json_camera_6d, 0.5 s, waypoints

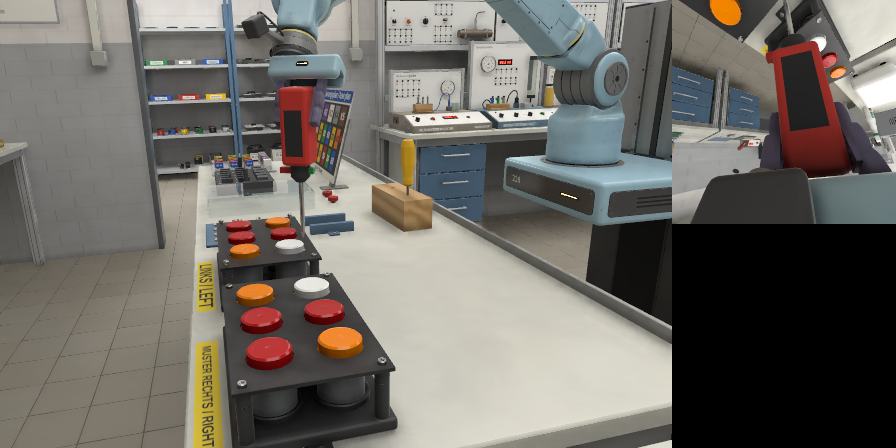R -75 -152 714, -13 97 -22, 96 7 -28, 41. Base. Camera 335, -3 -96 -28
{"arm": {"position": [-0.075, -0.152, 0.714], "rotation": [0.255, 0.246, 0.935, 0.958, 0.067, -0.279], "gripper": 0.041}, "base": [0.000, 0.000, 0.000]}

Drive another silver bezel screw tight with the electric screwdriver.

{"arm": {"position": [-0.136, -0.141, 0.707], "rotation": [0.612, 0.269, 0.744, 0.723, 0.190, -0.664], "gripper": 0.032}, "base": [0.000, 0.000, 0.000]}
